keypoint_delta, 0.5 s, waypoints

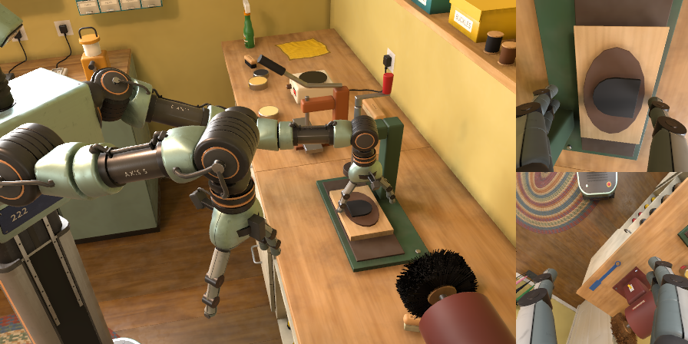R -59 562 499, -1 100 0, 59 0 81, 126, tips 0 -75 146, 12 74 147, -12 74 147. L 250 893 1039, 10 99 2, -98 11 -15, 126, tips 0 77 145, 12 -71 147, -12 -71 147. Camera 957, -4 59 80, 100 6 0

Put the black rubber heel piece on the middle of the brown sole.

R499503500500499499499499499i500500500m500500500 L492472494500500499500499498t500500500i500498500m500498500
